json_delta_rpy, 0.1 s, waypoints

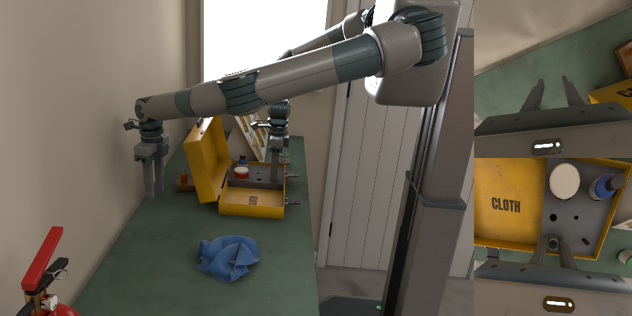R 397 -174 51, 1 0 -100, 0 -100 0, 27. L 754 162 125, -1 0 -100, -22 -97 0, 47. Base. Camera 380 1325 738, 10 -92 -38, -99 -12 3

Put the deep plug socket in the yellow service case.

{"right": {"position": {"x": -0.2, "y": 0.1, "z": 0.3}, "rotation": {"roll": -0.2, "pitch": -0.4, "yaw": 0.6}, "grip": 0.29}, "left": {"position": {"x": -0.1, "y": -0.3, "z": 0.2}}, "base": {"forward": -0.4, "left": 0.3, "turn_left": 0.0}}
